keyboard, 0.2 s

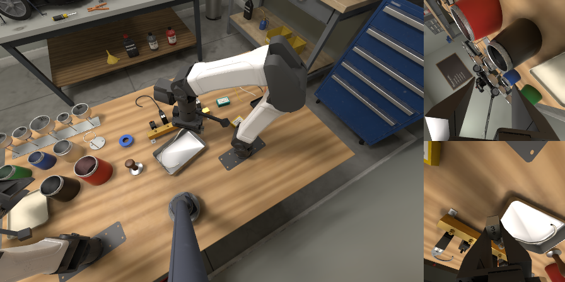R -48 568 352, -9 99 6, -16 4 -99, 21. L -554 515 117, 3 45 89, -68 66 -31, 75. Camera 1446, 0 88 47, 100 0 0

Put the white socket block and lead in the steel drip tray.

R> a2 s10 e8 j1 x10
